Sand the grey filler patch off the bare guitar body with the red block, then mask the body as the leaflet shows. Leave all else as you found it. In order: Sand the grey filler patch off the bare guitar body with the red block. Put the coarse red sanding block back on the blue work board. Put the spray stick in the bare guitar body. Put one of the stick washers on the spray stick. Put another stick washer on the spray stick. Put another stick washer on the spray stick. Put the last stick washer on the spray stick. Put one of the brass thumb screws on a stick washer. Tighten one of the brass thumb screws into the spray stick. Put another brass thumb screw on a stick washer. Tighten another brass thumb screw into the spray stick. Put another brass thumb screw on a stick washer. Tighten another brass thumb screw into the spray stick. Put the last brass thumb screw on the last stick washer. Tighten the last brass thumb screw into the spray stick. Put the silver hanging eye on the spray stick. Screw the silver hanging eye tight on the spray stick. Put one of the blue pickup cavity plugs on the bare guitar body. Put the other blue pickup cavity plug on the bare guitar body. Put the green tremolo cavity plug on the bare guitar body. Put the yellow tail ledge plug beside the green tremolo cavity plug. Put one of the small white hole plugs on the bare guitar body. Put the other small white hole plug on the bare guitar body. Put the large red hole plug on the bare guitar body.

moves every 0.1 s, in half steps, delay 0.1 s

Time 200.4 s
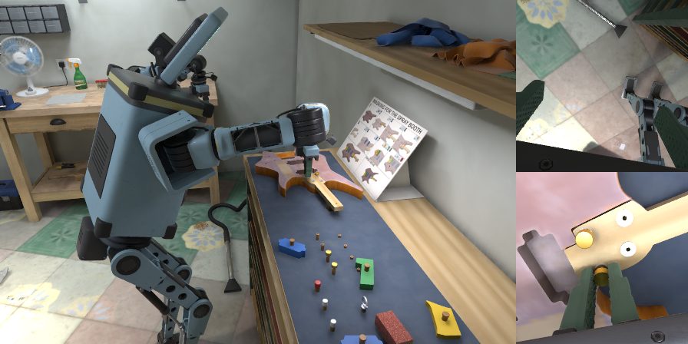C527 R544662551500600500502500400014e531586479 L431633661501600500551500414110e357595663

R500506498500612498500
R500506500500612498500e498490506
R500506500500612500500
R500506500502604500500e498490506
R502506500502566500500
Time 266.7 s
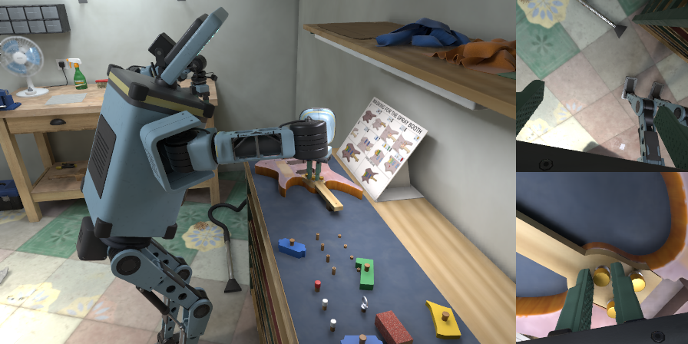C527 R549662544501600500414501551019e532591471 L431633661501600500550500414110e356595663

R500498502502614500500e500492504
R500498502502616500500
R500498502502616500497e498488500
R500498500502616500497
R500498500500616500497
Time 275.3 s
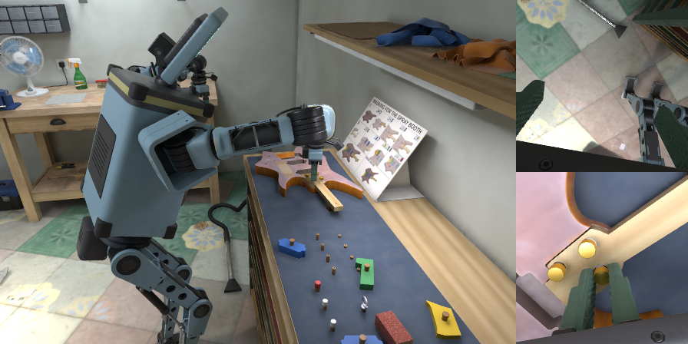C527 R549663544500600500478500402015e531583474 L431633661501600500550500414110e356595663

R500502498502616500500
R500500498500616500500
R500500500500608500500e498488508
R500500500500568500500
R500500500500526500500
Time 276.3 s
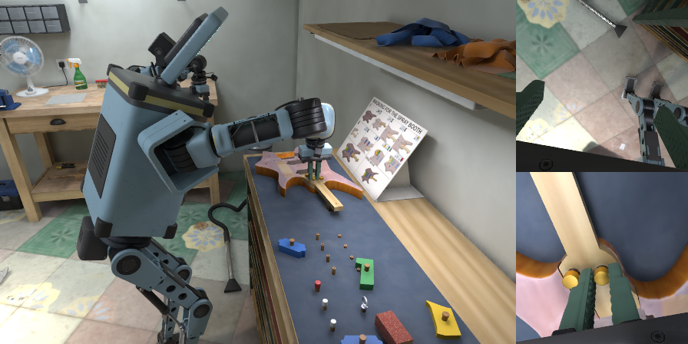C527 R549662544500600500402500481019e530579476 L431633661501600500550500414110e356595663

R500494500500410500500e504508496
R500500500500388500500
R500502500498384500500e502508496
R500502500498384500500
R500500502498384500500
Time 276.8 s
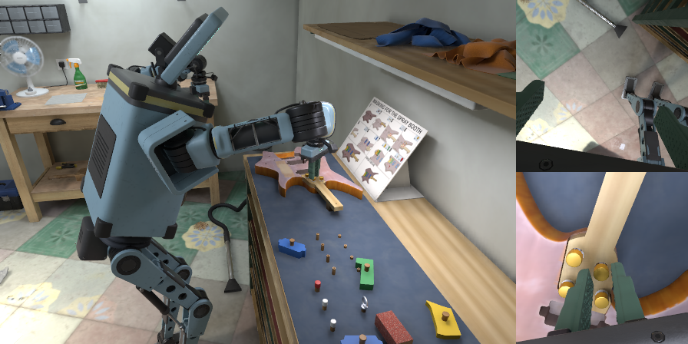C527 R549661544500600500443500418020e530580474 L431633661501600500550500414110e356595663

R500500500500384500500e502510494
R500500500500384500500
R500500500498384500500
R500500500498384500500e502510498
R500500500498384500500
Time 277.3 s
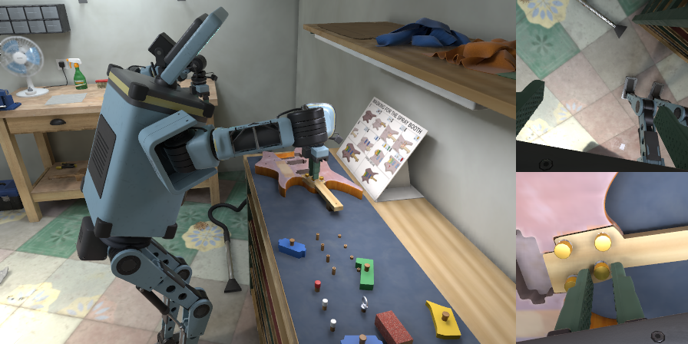C527 R549660544500600500536500407020e531584473 L431633661501600500550500414110e356595663

R500500500498384500500
R500502500498384502500e502510500
R500500500498384500500
R500500500500384500500e500502496
R500500500500384500500
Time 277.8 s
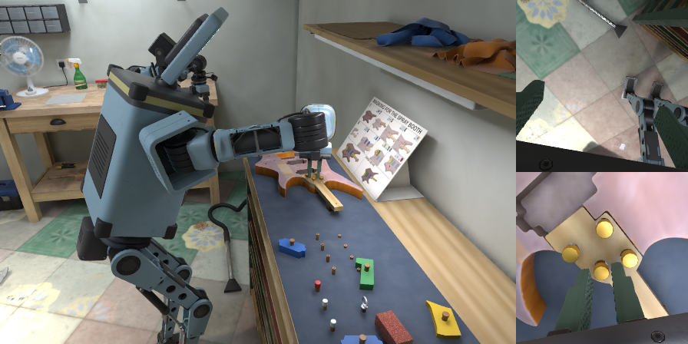C527 R549660544500600500600500499020e532587472 L431633661501600500550500414110e357595663

R500498500500384500500
R500500500498384500500e502510500
R500500500498384500500
R500500500498384500500e500504498
R500500500500384500500
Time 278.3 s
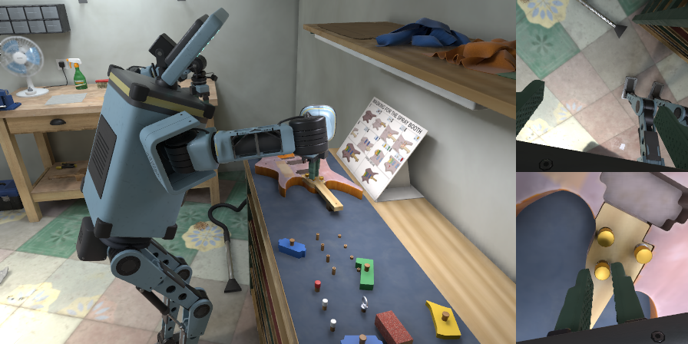C527 R549660544500600500548500588020e532589471 L431633661501600500550500414110e357595663

R500500500500384500500e500504498
R500502500498384500500
R500500500498384500500e500502498
R500502500500384500500
R500500500500392500500
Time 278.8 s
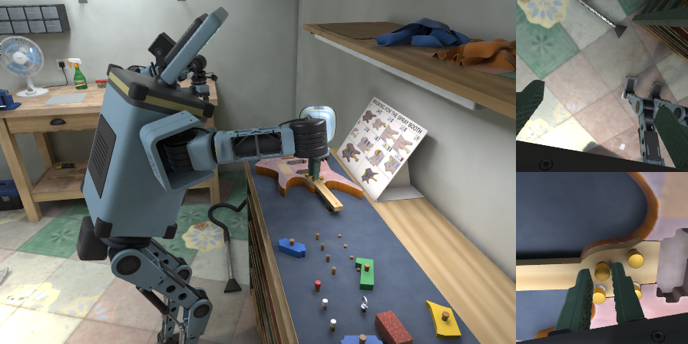C527 R549661544500600500445501584020e532590471 L431633661501600500550500414110e356595663

R500508500500432500500e500504498
R500516500500474500500
R500512500
hold
hold
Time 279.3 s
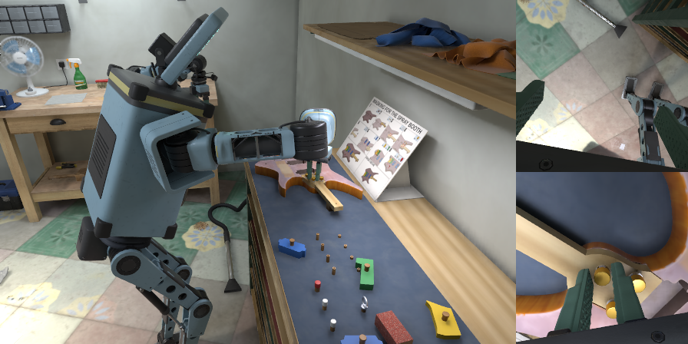C527 R549663544500600500411500545020e532592471 L431633661501600500550500414110e356595663

R500500500500546500480
R500500500500590500500
R500500500500606500500e500494504
R500500500502608500500
R502500500502608500500e500492504
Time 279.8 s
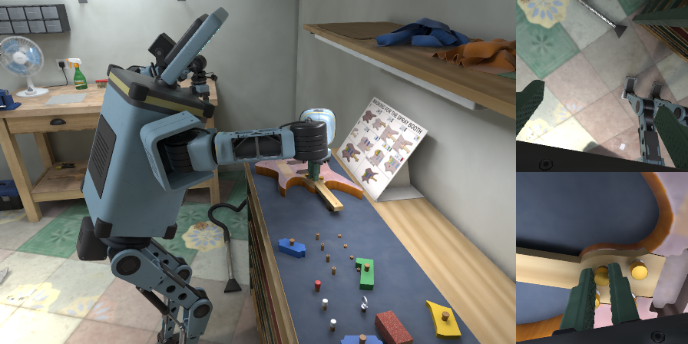C527 R549663544500600500445500584015e532592471 L431633661501600500550500414110e357595663

R502500500500608500500
R502500500500608500500
R502500500500608500500e498492500
R502500498502608500500
R502500498502608500500e498488498
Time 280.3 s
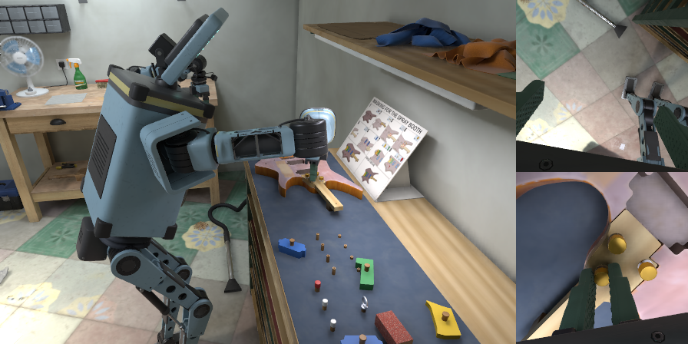C527 R549663544500600500532500595015e532590472 L431633661501600500551500414110e356595663

R502500498500608500500
R500500498500608500500
R500500498500608500500e498490500
R500500498500608500500
R500500498500608500500
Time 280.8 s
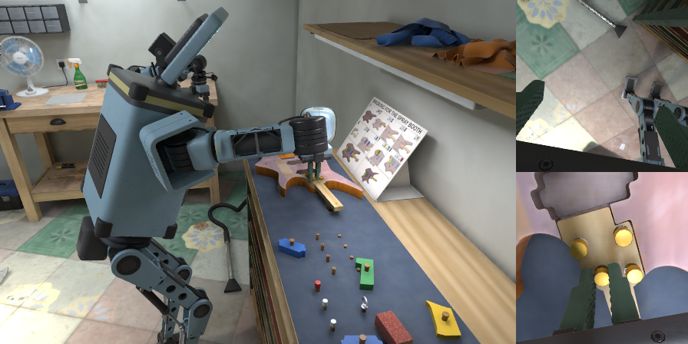C527 R549663544500600501599500514015e532588472 L431633661501600500551500414110e356595663

R500500498500608500500e500494504
R500498498500608500500
R498498498500608500500e498486504
R498498498500608500500
R498498498500606500500
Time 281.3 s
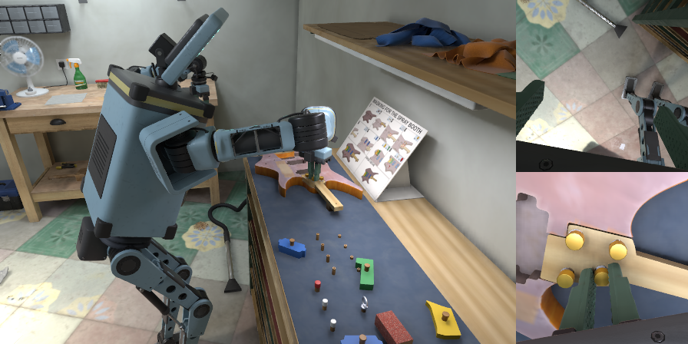C527 R549663544500600500565500424015e531586473 L431633661501600500550500414110e357595663

R500500500502592500500e498490500
R502500500502576500500
R500500500500556500500
R500500498500538500500
R500500500500524500500
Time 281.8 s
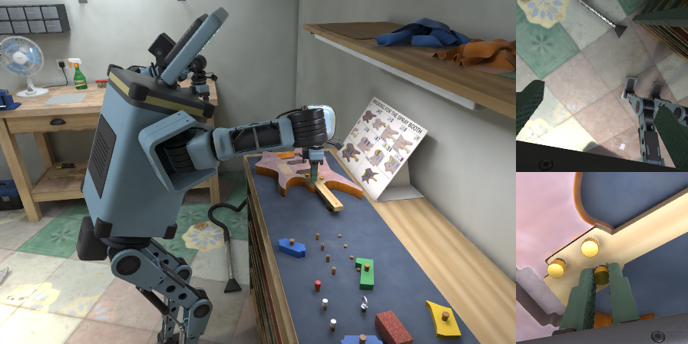C527 R549663544500600500498500400015e531584473 L431633661501600500550500414110e357595663

R500500500500516500500
hold
hold
R500500500500502500510
R500500500500502500504
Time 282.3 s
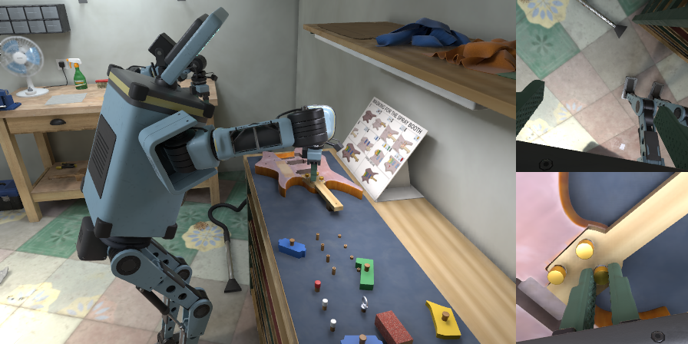C527 R549663544500600500481500402015e531584473 L431633661501600500550500414110e357595663

hold
hold
hold
hold
R500478494500500500503
R502458482500496500500
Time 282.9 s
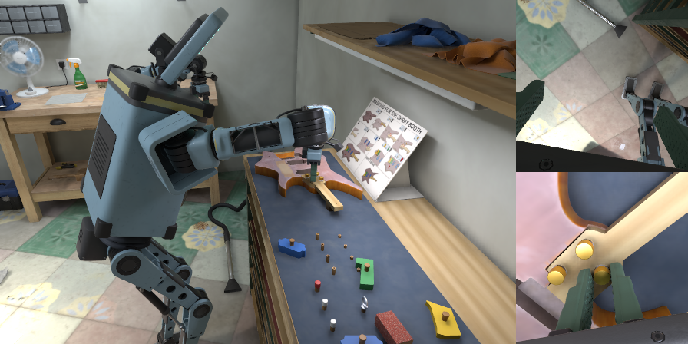C527 R549662544500600500481500402019e531584473 L431633661501600500551500414110e357595663

R505460450500482500500e493480448
R507476414498466500500e485486420
R510488392498456500500
R510494388500454500500
R510500388498456500500
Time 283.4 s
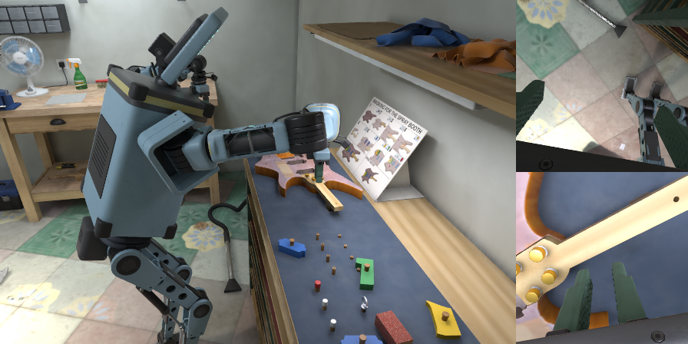C527 R550655524500600500507500400022e528581457 L431633661501600500550500414110e356595663

R510500388498456500500
R508500388498456502500e457520407
R508500386498456502500e453520413
R510498388498456500500
R510498388498458500500
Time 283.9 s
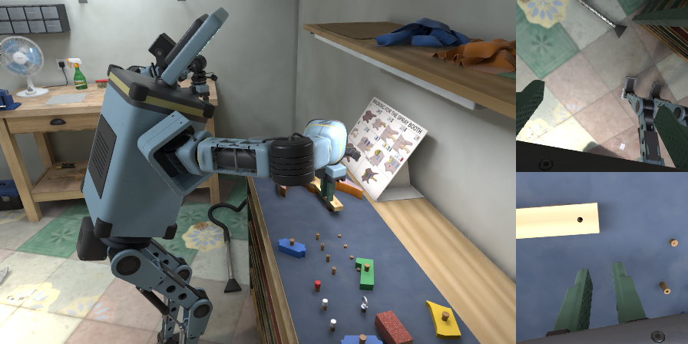C527 R552655494500600500546500411022e518587430 L431633661501600500551500414110e356595663

R508500388498458502500
R510498388498456500500
R510500388498456500500
R508500388498456500500
R508500388498456500500
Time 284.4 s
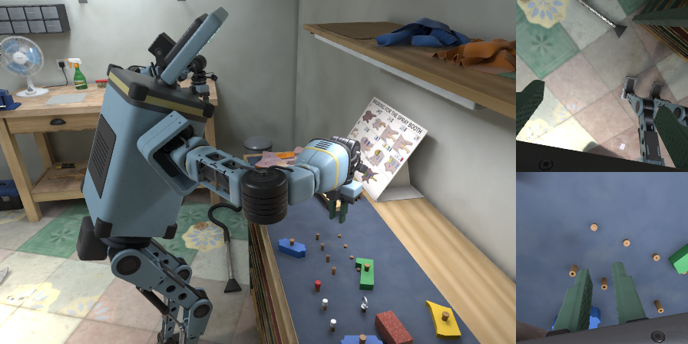C527 R554655464500600500577500437022e502598412 L431633661501600500550500414110e356595663

R508500388500456500500
R508500390500456502500
R508500390498456502500
R508500390498456500500
R508500390498454500500e470524488
